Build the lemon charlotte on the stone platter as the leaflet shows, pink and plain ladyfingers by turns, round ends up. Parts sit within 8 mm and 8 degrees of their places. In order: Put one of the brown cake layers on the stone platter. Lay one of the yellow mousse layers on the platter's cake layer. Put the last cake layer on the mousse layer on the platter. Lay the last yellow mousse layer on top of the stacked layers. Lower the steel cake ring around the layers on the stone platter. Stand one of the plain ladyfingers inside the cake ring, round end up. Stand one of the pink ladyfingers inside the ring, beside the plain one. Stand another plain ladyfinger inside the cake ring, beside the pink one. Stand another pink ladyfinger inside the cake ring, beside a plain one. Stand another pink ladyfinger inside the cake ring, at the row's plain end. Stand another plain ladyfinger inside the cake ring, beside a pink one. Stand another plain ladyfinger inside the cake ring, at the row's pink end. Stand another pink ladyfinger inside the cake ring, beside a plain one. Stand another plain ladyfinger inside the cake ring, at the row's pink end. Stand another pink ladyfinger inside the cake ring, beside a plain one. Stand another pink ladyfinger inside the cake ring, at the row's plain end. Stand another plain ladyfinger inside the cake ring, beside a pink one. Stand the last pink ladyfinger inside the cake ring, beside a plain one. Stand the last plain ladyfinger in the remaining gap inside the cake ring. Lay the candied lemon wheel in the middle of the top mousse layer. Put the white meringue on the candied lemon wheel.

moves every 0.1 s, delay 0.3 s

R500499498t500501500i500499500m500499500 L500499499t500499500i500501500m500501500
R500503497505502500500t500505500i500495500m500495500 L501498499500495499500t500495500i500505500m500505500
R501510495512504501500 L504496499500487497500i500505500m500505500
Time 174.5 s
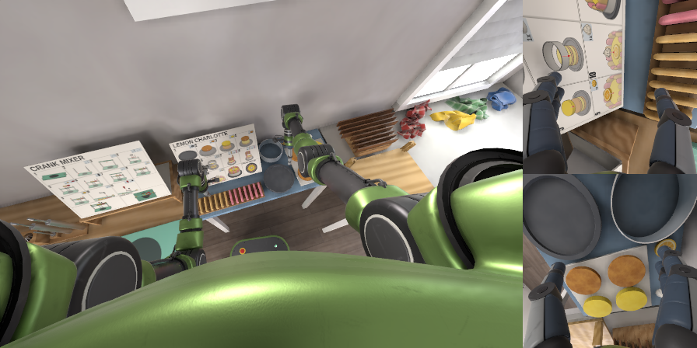C565 R534712386500600500487500599126t500425646i512574647m488574647e542625323 L428712343494588547511548413126t500575645i512426647m488426647e441653245

R502512489519508501500t500504500i500496500m500496500 L506494499500478495500t500495500i500505500m500505500
R504507481524511501500t500503501 L507493498500472493500t500498500i500500499m500500499
R505501474527513502500t500507502i500495501m500495501 L508492498500468492500t500496501i500503501m500503501
R506493467528514502500t500502500i500499500m500499500 L508491498501464491500t500499500i500501500m500501500
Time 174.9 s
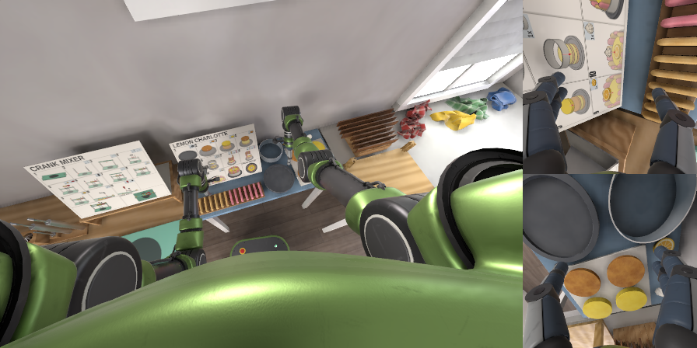C565 R534714385500600506490494599122t500430646i512569647m488569647e543628319 L429711342492588547518548414123t500571646i512431647m488431647e441653245

R508479455527515502500t500505501i500496501m500496501 L509489500501457490500t500496501i500504501m500504501
R511465444525517501500t500497498i500502499m500502499 L510488501501449488500t500492502i500507502m500507502
R512454433522519500500 L511487502501443486500t500501500i500499500m500499500
R513448427519520500500 L511487502501439484500t500498500i500501500m500501500
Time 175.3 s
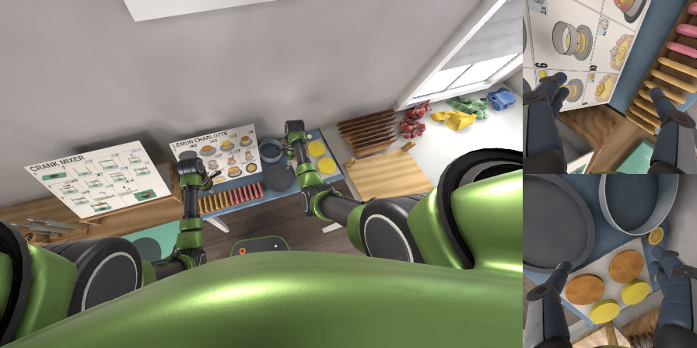C565 R536714379501594533503467594114t500434647i512566647m488566647e546644296 L431709343484589543549545426117t500567646i512433647m488433647e441653246

R514447424519520500500 L511487503500437483500t500505499i500496499m500496499
R514450426520520501500t500499500 L511487503500437482500t500499500i500501500m500501500
R512458437519518501500 L511487504500437481500t500494501i500504501m500504501
R509467451517515501500 L511487504500437481500t500490501i500508501m500508501
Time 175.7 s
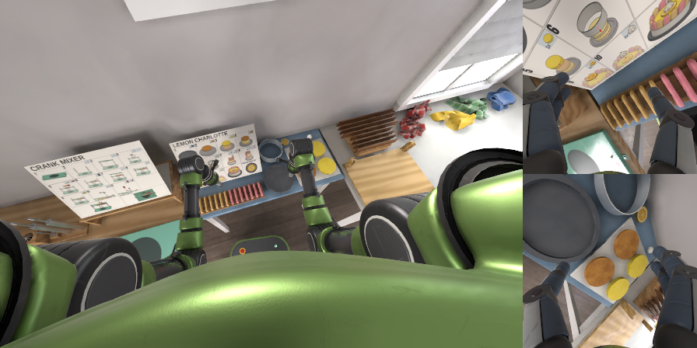C565 R539701360510584553520447582118t500432645i512567647m488567647e550653264 L434705343474591531588536468112t500565647i512435648m488435648e441653246

R505478469 L511487504500437481500t500491501
R503488484 L511487504499437481500t500507498i500496498m500496498
L511487503499437481500i500493498m500493498
L511488503499440482500
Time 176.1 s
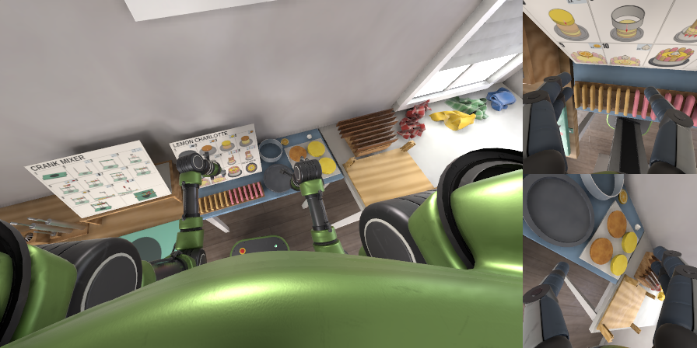C565 R542689344519574564533434567120t500431645i512568646m488568646e555650236 L436702345476596515595520524105t500560647i512438648m488438648e441653247

L509489502500448485500
L507491501500460488500
L505494500501475493500
hold
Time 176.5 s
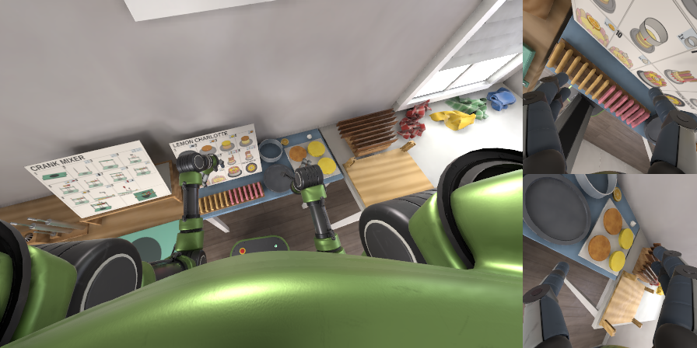C565 R543686340522571567536430562120t500431645i512568646m488568646e557649231 L440698345490599501562505578114t500566646i512435647m488435647e441653245

hold
L500499499500498499500
L500499499
hold
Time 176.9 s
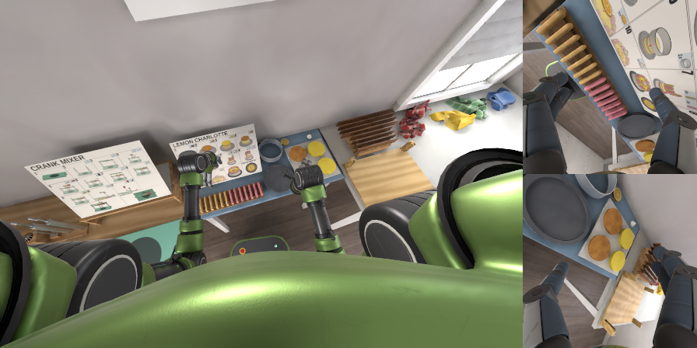C565 R543686340522571567536430562120t500431645i512568646m488568646e557649231 L442696346500600500531500595116t500567645i512434646m488434646e441653244

L500499499500500500500
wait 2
R500499498 L500499498
hold
L500499497
R500499498
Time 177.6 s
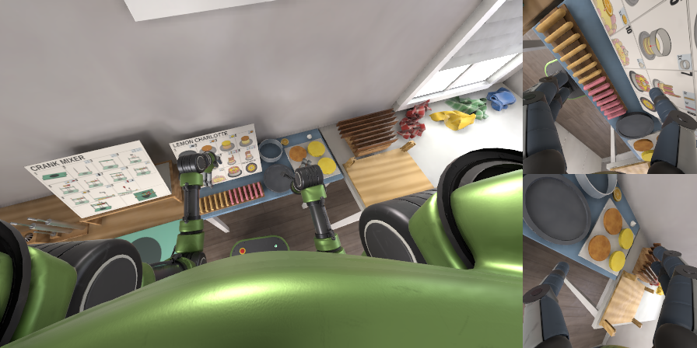C565 R543686340522571567536430562120t500431645i512568646m488568646e557649231 L442696346500600500530500595116t500567645i512434646m488434646e441653244

hold
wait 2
B500498502
B498491509
B497480520
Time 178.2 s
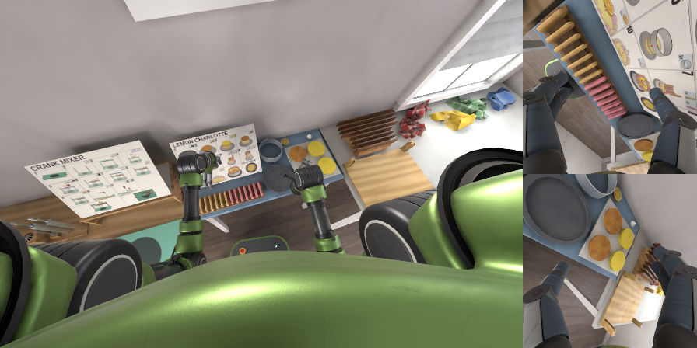C565 R543686339522571567536430562120t500431645i512568646m488568646e557649230 L442696346500600500531500595116t500567645i512434646m488434646e441653244

R503500498501500501500 B495469531
B494459540
B493450548
B493443555
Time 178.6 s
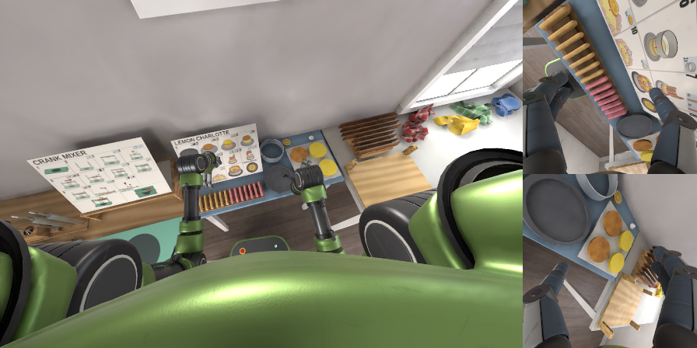C565 R544686339522571567536430562120t500431645i512568646m488568646e558649229 L443696345501600500531500595116t500567645i512434646m488434646e442653244

B493438561
R500500501 L500500501 B492435564
B492433566
B492432566
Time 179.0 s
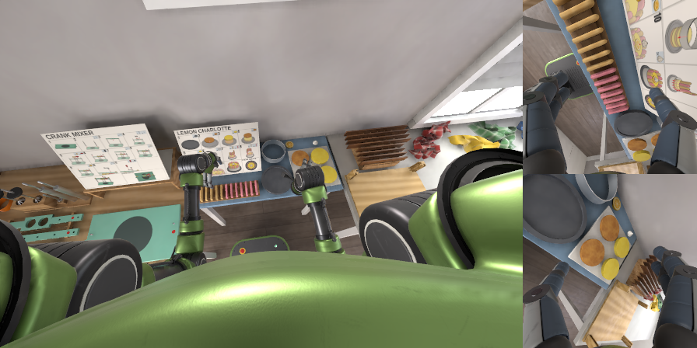C565 R543686340521571568536430562120t500431645i512568646m488568646e554648229 L442696346500600500531500595116t500567645i512434646m488434646e438653246

B493434565
B493438561
B493444555
B493451548
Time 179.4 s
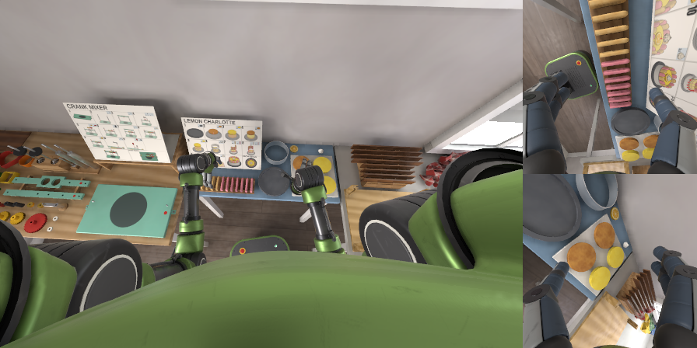C565 R543686340521571568536430562120t500431645i512568646m488568646e554648229 L442696346500600500531500595116t500567645i512434646m488434646e438653246

B494459541
B496469531
B497479521
B498490510
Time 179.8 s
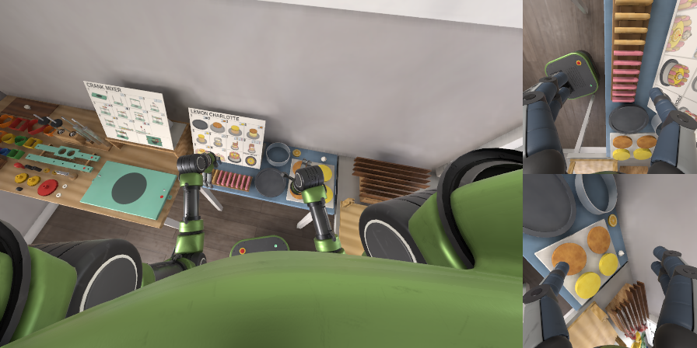C565 R542686339521571567537430562120t500431645i512568646m488568646e553648229 L441696346500600500531500595116t500567645i512434646m488434646e438653245

hold
hold
hold
hold
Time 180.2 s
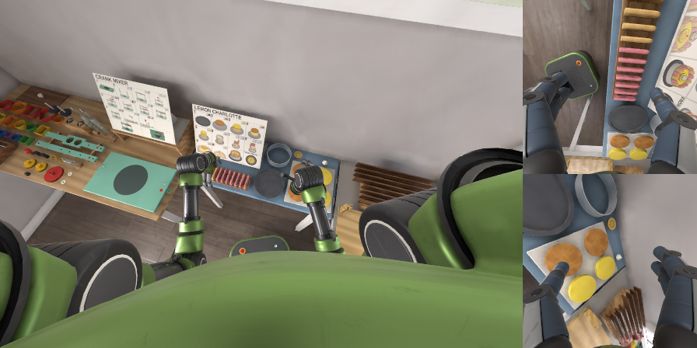C565 R542686339521571567537430562120t500431645i512568646m488568646e556648230 L441696346500600500530500595116t500567645i512434646m488434646e439653244

hold
hold
hold
hold
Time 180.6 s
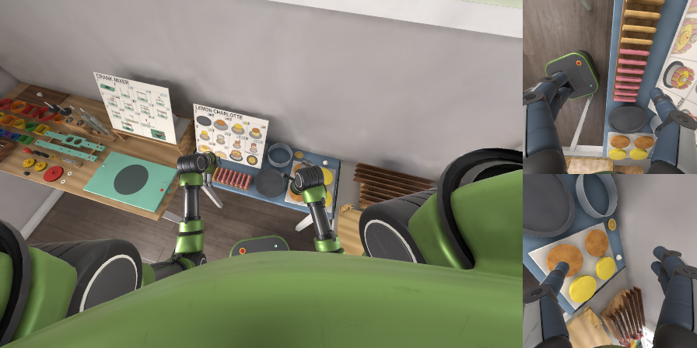C565 R543686339521571567536430562120t500431645i512568646m488568646e558648230 L442696346500600500531500595116t500567645i512434646m488434646e442653244

hold
hold
R500503499e500504500 L500503499e500504500
R500511499e500512500 L500511499e500512500
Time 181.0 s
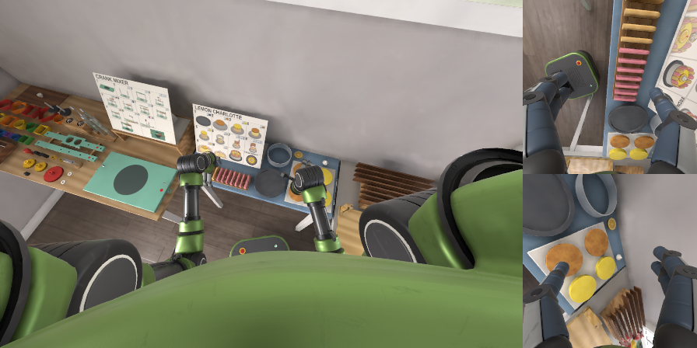C565 R543686339521571567536430562120t500431645i512568646m488568646e557648230 L442696346500600500531500595116t500567645i512434646m488434646e441653244

R501521499e500520500 L501520499e500520500
R500528499e500526500 L500527499e500526500
R500529499e500528500 L500529499e500529500
R500525499e500528500 L500525499e500527500
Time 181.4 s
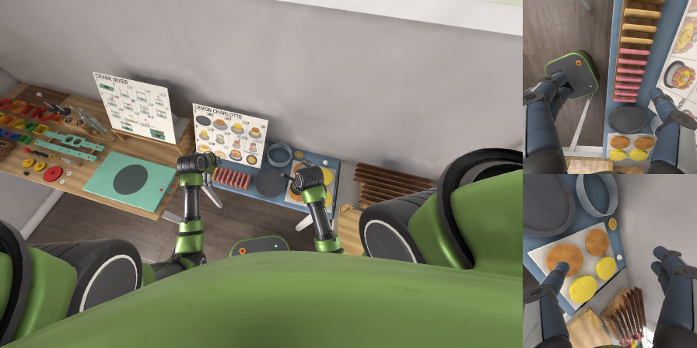C565 R543686339521571567536430562120t500431645i512568646m488568646e557648230 L442696346500600500531500595116t500567645i512434646m488434646e441652244

R500516499e500520500 L500516499e500519500
hold
hold
hold
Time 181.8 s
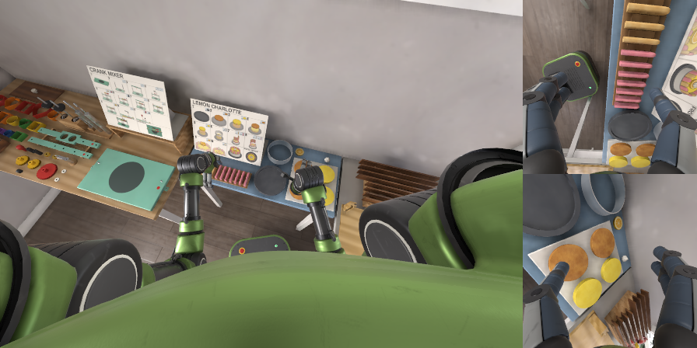C565 R543687339521571567536430562120t500431645i512568646m488568646e557647230 L442696346500600500530500595116t500567645i512434646m488434646e441652244

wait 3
L500500499
hold
hold
R502506498496504502500
R503514498491509504500
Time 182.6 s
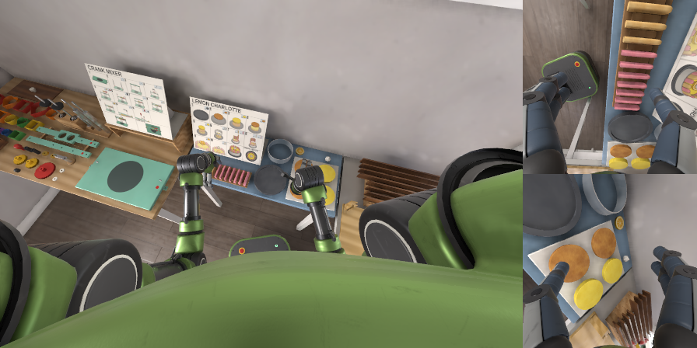C565 R543686339521571567536430562120t500431645i512568646m488568646e557648230 L442696346500600500531500595116t500567645i512434646m488434646e441653244

R506527497482518508500
R509538498475526512500
R512548497470532517500
R514553497468535522500
R515555496469536525500
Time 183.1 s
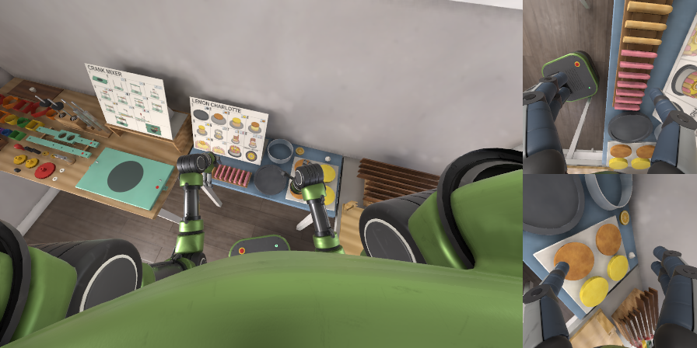C565 R544690339524576560543436564120t500431645i512568646m488568646e556649233 L442696346500600500531500595116t500567645i512434646m488434646e441653244

R515552495472535526500
R513544495478529523500
R510533496485522519500
R506520497491514512500
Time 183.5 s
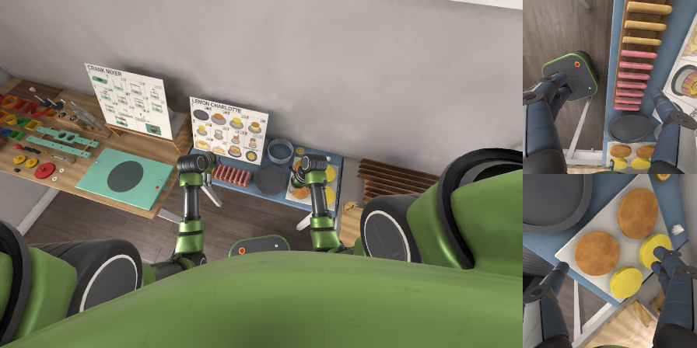C565 R547704337523593529571464560120t500431645i512568646m488568646e551652248 L442696346500600500531500595116t500567645i512434646m488434646e441653244

hold
R501503499
hold
hold
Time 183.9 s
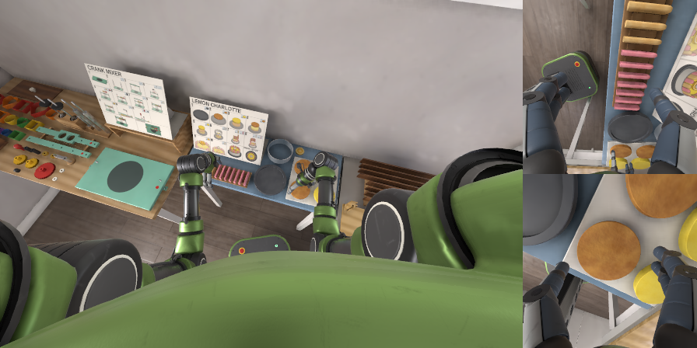C565 R550718335504600502592496540120t500431645i512568646m488568646e550653257 L442696345500600500531500595116t500567645i512434646m488434646e441653243

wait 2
R500503499t500505500i500495500m500495500
R500507499
R499513499t500505500i500495500m500495500
R499516499t500505500i500495500m500495500
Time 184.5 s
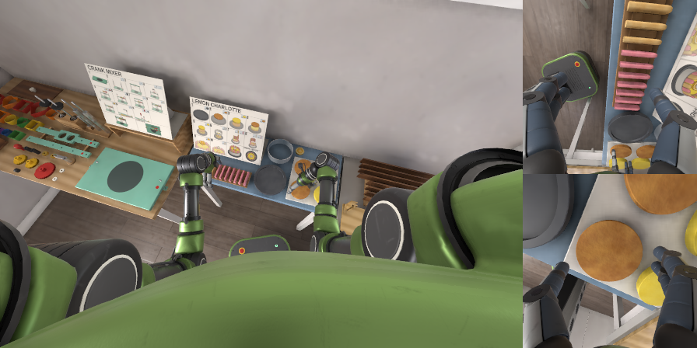C565 R551719335500600500593500536120t500431645i512568646m488568646e551653258 L442696345500600500531500595116t500567645i512434646m488434646e441653243

R499514499t500505500i500495500m500495500
R499511499t500505500i500495500m500495500
Rt500505500i500495500m500495500
Rt500502500i500499500m500499500
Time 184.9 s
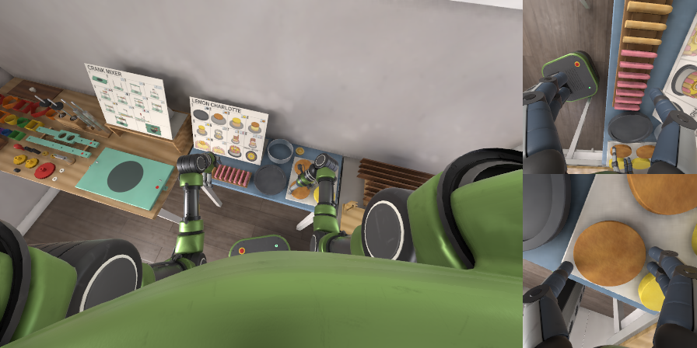C565 R551722335500600500593500536107t500437645i512562647m488562647e551653258 L442696346500600500531500595116t500567645i512434646m488434646e441653243

Rt500504501i500497501m500497501
hold
Rt500505501i500495501m500495501
hold
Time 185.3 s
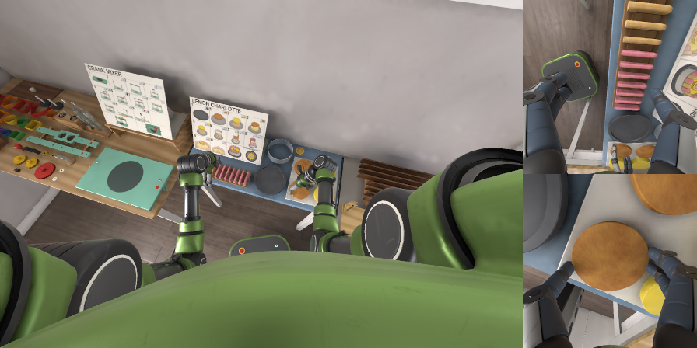C565 R551725336500600500593500536101t500441645i512559646m488559646e551653259 L442696346500600500531500595116t500567645i512434646m488434646e441653244

hold
R500497499
R498492500
R490485503500498500500
R479480508500497500500
R462480514500494500500
R449484519500492500500
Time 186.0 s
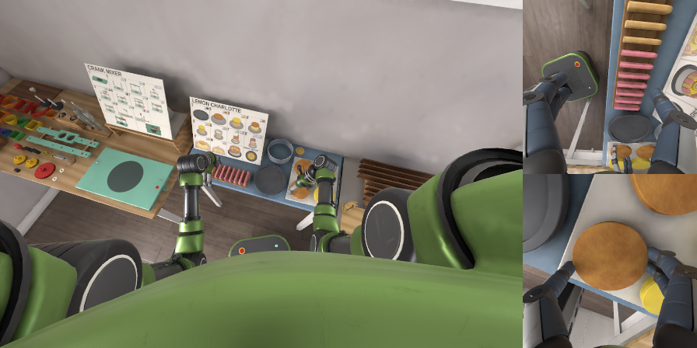C565 R550724335500600500593500536099t500442646i512558647m488557647e551653258 L442696346500600500531500595116t500567645i512434646m488434646e441653243

R438490523500490501500
R433496524500490501500
R432502525500490501500
R435506523500491501500
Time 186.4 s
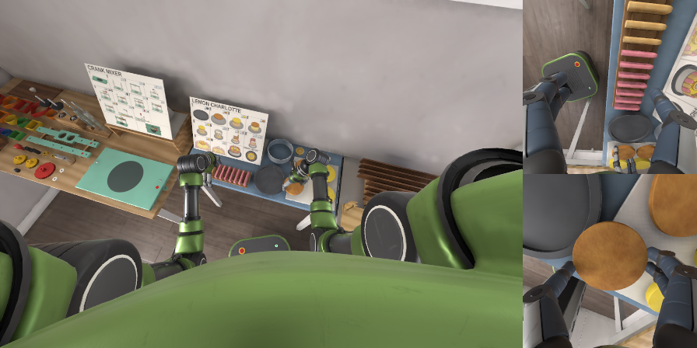C565 R542719339501600500591499541098t500442646i512557647m488557647e551653261 L442696346500600500531500595116t500567645i512434646m488434646e441653244

R446508519501492501500
R459507514501494501500
R475505508
hold
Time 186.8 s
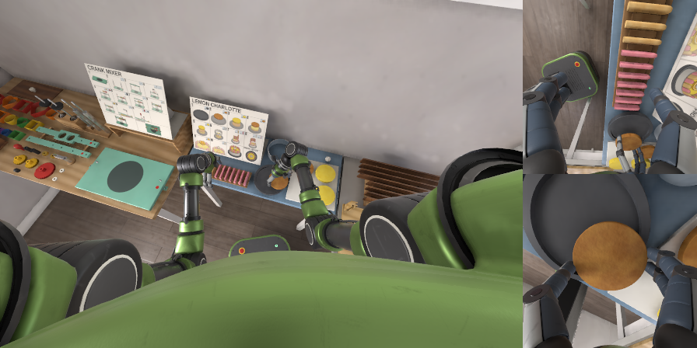C565 R519719348501600499586500551097t500442646i512557647m488557647e549652271 L442696345500600500531500595116t500567645i512434646m488434646e441653243

R495500501500499501500
hold
hold
hold
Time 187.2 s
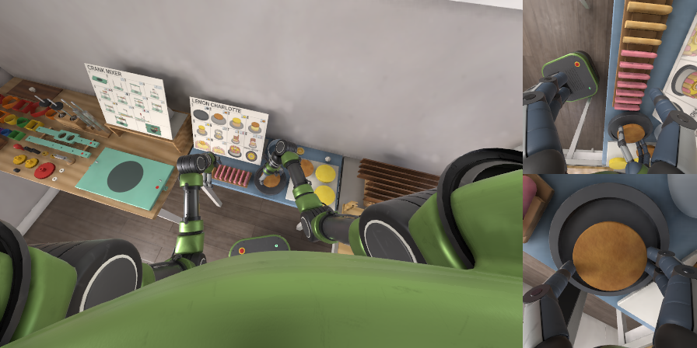C565 R511721351501600500584500554097t500443646i512557647m488557647e546650277 L442696345500600500531500595116t500567645i512434646m488434646e441653243

hold
R500501499
R500504499
R500506499
R500508499
R500507499
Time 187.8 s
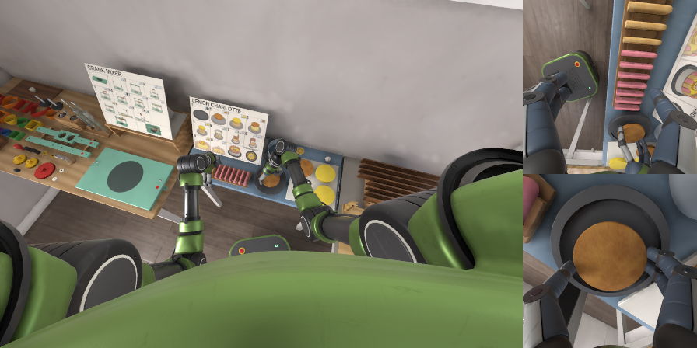C565 R511721351500600500584500555097t500443646i512557647m488556647e546650278 L442696345500600500531500595116t500567645i512434646m488434646e441653243

R500505499
hold
R500501499
hold
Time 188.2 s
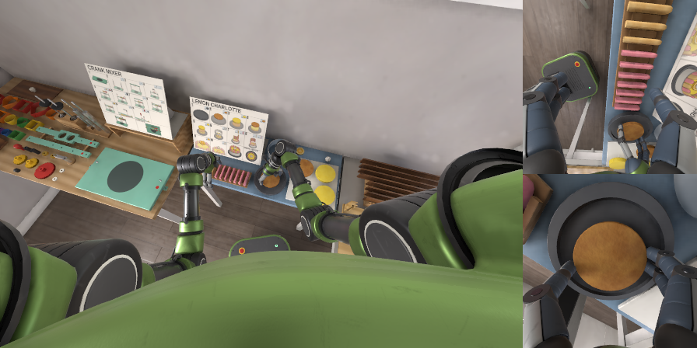C565 R511723351500600500584500555097t500443646i512556647m488556647e546650278 L442696345500600500531500595116t500567645i512434646m488434646e441653243

hold
Rt500502500i500498500m500498500
R501499499t500501500i500499500m500499500
Rt500499500i500501500m500501500
R501498499t500498500i500503500m500502500
R504493498500501500500t500496500i500504500m500504500
R510486496500504500500t500495500i500505500m500505500
R527481490500510500500t500491500i500509500m500509500
R546480484500517500500
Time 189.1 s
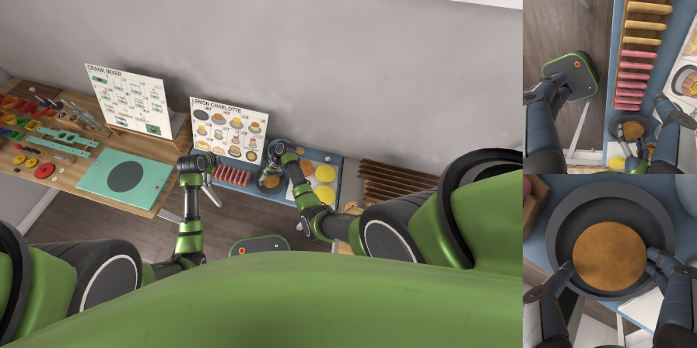C565 R511724351500600500584500555099t500441646i512558647m488557647e546650278 L442696345500600500531500595116t500567645i512434646m488434646e441653243

R565483477500523500500t500495500
R577487473500528500500m500502500
R584492470500530499500
R587495469500532499500
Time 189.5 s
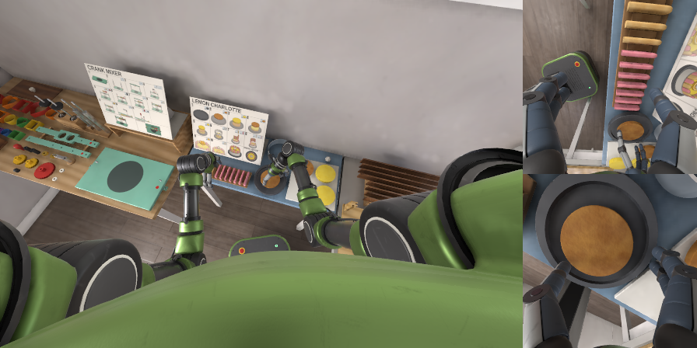C565 R519719348500600500589500545117t500433646i512567647m488566647e548651273 L442696345500600500531500595116t500567645i512434646m488434646e441653243

R588499469500532499500
R588501469500532499500
R588504470500532499500
R585506470500531499500
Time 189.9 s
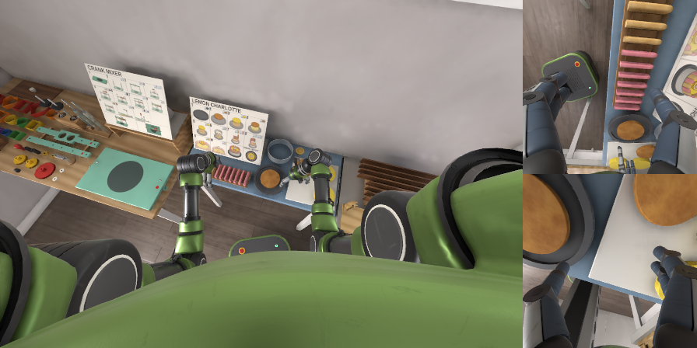C565 R544716340499600500599501515119t500432646i512568647m488568647e551653259 L442696345500600500531500595116t500567645i512434646m488434646e441653243

R572506474500526498500
R556506479499520498500
R535504487499513498500
hold
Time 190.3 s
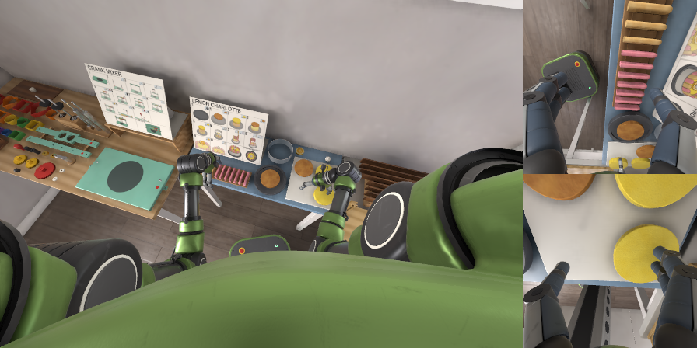C565 R571717331499600500598501482119t500432646i512568647m488568647e548653252 L442696346500600500531500595116t500567645i512434646m488434646e441653244

R507501497500503499500
hold
hold
hold
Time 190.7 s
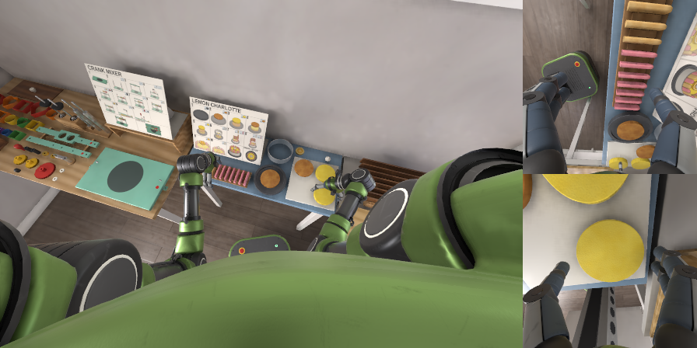C565 R582718327500600500595500468119t500432646i512568647m488568647e547653253 L442696346500600500531500595116t500567645i512434646m488434646e441653244

hold
R500503499t500505500i500495500m500496500
R499508500
R499513500m500496500
R499517500t500504500i500496500m500496500
R499515500t500504500i500496500m500496500
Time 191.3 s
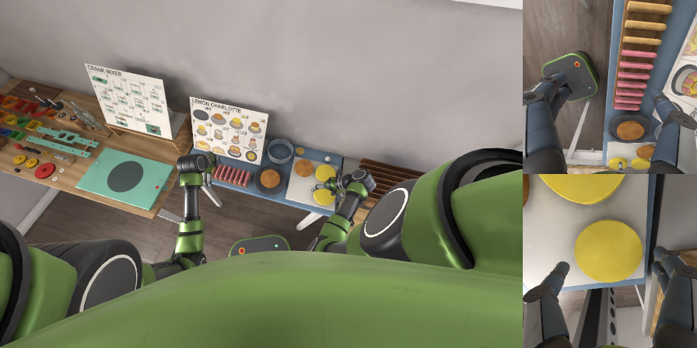C565 R582719326500600500595500468117t500433646i512567647m488567647e547653253 L442696346500600500531500595116t500567645i512434646m488434646e441653244

R499511500t500504500i500496500m500496500
R500506500t500499500i500496500m500496500
R500503499i500496500m500496500
Rt500502500i500499500m500499500
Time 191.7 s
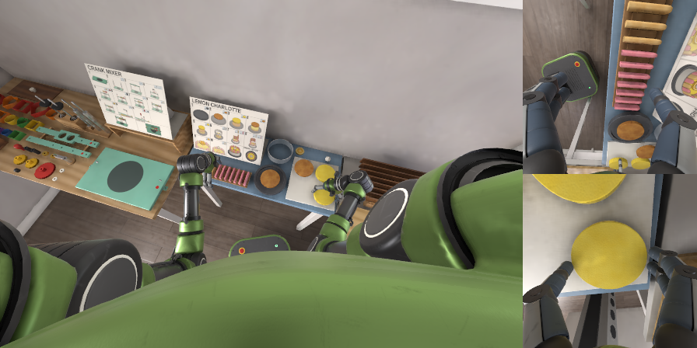C565 R582723327500600500595500468106t500438646i512561647m488561647e547653253 L442696346500600500531500595116t500567645i512434646m488434646e441653244

Rt500507501i500499501m500499501
hold
Ri500497501m500498501
Rm500496500
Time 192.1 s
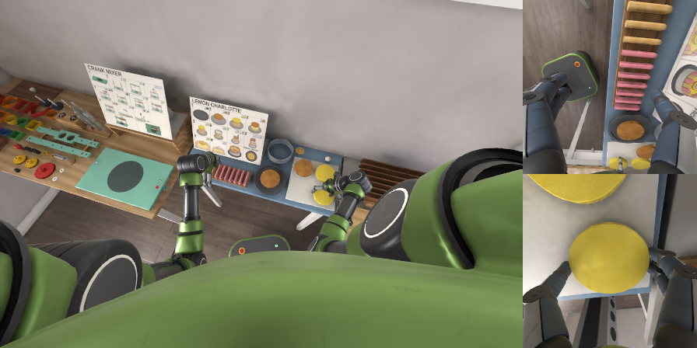C565 R582725327500600500595500468103t500438646i512558647m488558647e548653254 L442696346500600500531500595116t500567645i512434646m488434646e441653244

Ri500496500
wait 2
R499495499
R497490500500499500500
R487483503500496500500
R474480507500491500500
R455482514500485500500
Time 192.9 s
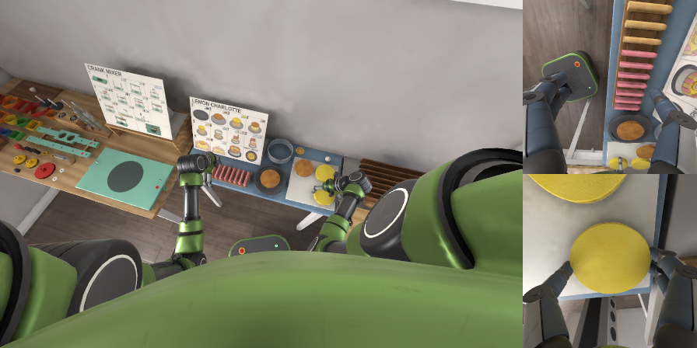C565 R582725327500600500595500468102t500440646i512559647m488559647e547653253 L442696346500600500531500595116t500567645i512434646m488434646e441653244

R440487519500479500500
R428492523500476500500
R423495525500474501500
R421496525500474501500
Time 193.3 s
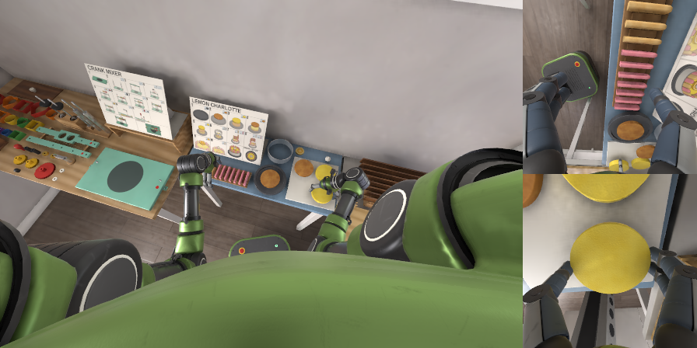C565 R576720329500600500597500475102t500440646i512559647m488559647e547653252 L442696346500600500531500595116t500567645i512434646m488434646e441653244

R420496525500473501500
R420496525501473501500
R420496525501473501500
R420497525501473501500
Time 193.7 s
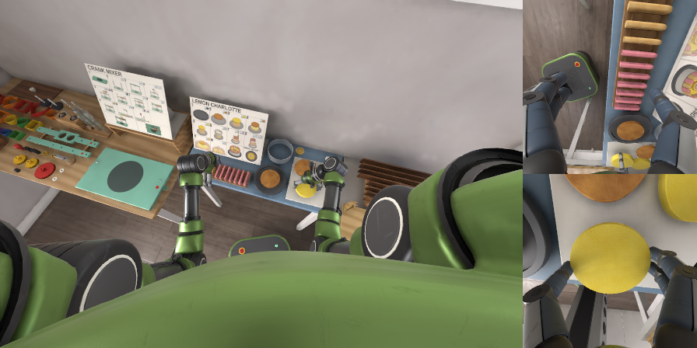C565 R554718337501600499600499500102t500440646i512559647m488559647e550653254 L442696346500600500531500595116t500567645i512434646m488434646e441653244

R423497524500474501500
R434497520500478501500
R449497516500483501500
R468497509
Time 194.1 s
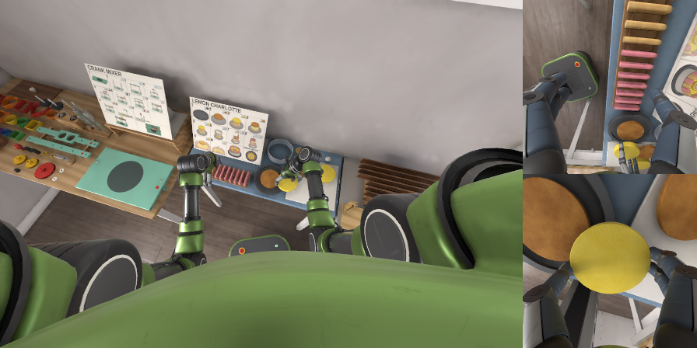C565 R530717345501600500596499529102t500440646i512559647m488559647e550653264 L442696345500600500531500595116t500567645i512434646m488434646e441653243

hold
R493498501
R498499500500499501500
hold
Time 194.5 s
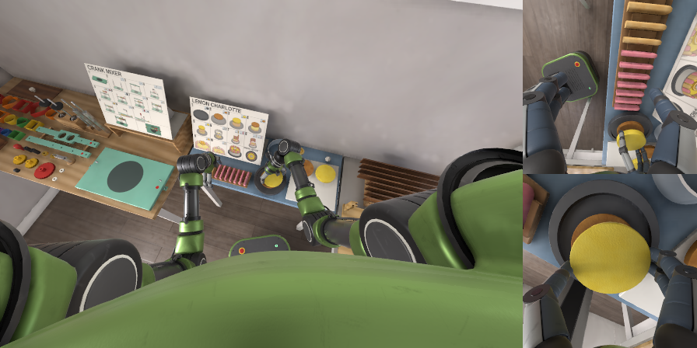C565 R513717350501600500588499547102t500440646i512559647m488559647e547651275 L442696345500600500531500595116t500567645i512434646m488434646e441653243

hold
hold
hold
R501501499
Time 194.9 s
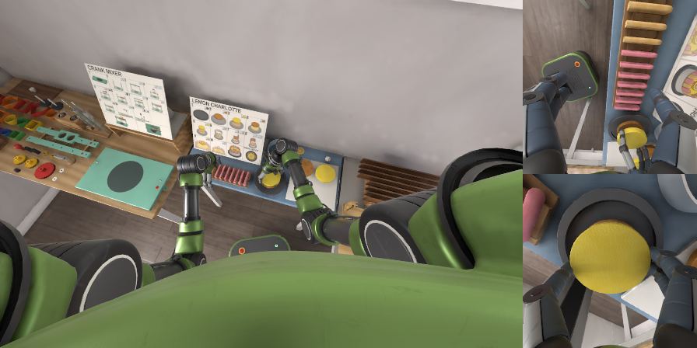C565 R511717351500600500587500549102t500441646i512559647m488559647e546651276 L442696345500600500531500595116t500567645i512434646m488434646e441653243

R501504499
R501508499
R500510500
R500509500
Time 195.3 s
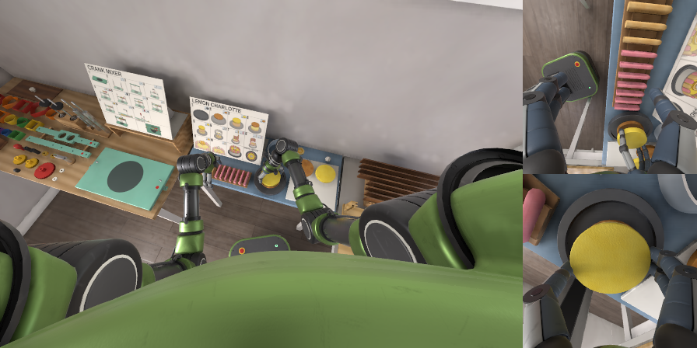C565 R511717351500600500587500549102t500440646i512559647m488559647e546651276 L442696345500600500531500595116t500567645i512434646m488434646e441653243

R500506499
R500503499
hold
hold
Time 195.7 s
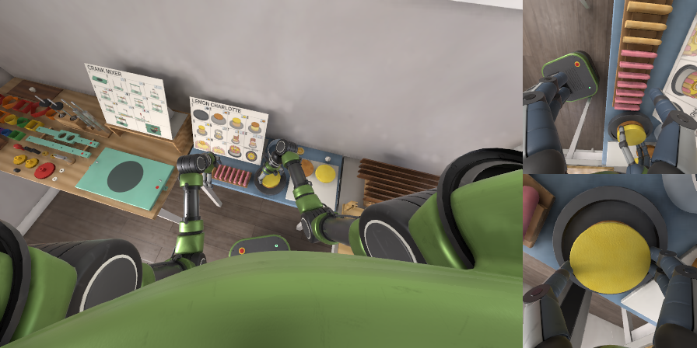C565 R511720351500600500587500549102t500440646i512559647m488559647e546651277 L442696345500600500531500595116t500567645i512434646m488434646e441653243

hold
Rt500503500m500497500
Rt500501500i500499500m500499500
Rt500499500i500501500m500501500
R501497499t500498500i500503500m500502500
R501493499500501500500t500497500i500504500m500504500
R504488500500503500500t500496500i500505500m500505500
